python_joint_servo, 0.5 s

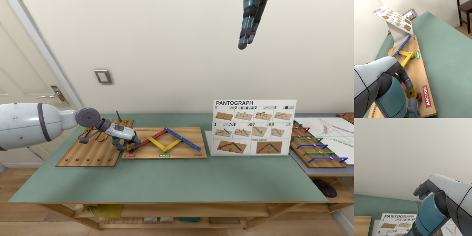R joints 138 29 -74 101 77 -105 74, 688 -14 528, 0 0 -100, 99 -11 0, 119, tips 21 -14 152, 30 130 154, 6 130 155. L joints 111 95 -106 124 104 -41 -41, 486 402 42, 0 -1 -100, -55 84 -1, 11, tips 24 -35 133, 26 -77 135, 9 -54 92. Torso joints 453. Base. Camera 209 29 571, 73 27 -63, 35 -94 0
right.servo_j([2.400, 0.510, -1.285, 1.769, 1.347, -1.829, 1.288])
right.gripper.move(0.119)
right.move_thumb(0.021, -0.014, 0.152)
right.move_index(0.030, 0.130, 0.154)
right.move_middle(0.006, 0.130, 0.155)
left.servo_j([1.943, 1.666, -1.843, 2.156, 1.820, -0.723, -0.724])
left.gripper.move(0.011)
left.move_thumb(0.024, -0.035, 0.133)
left.move_index(0.026, -0.077, 0.135)
left.move_middle(0.009, -0.054, 0.092)
torso.move(0.453)
base.move(0.000, 0.000, 0.000)

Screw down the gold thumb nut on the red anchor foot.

right.servo_j([2.401, 0.509, -1.285, 1.768, 1.347, -1.829, 1.288])
left.servo_j([1.927, 1.451, -1.786, 1.958, 2.108, -1.221, -1.572])
left.gripper.move(0.000)
left.move_thumb(0.024, -0.041, 0.131)
left.move_index(0.027, -0.070, 0.133)
left.move_middle(0.009, -0.054, 0.084)
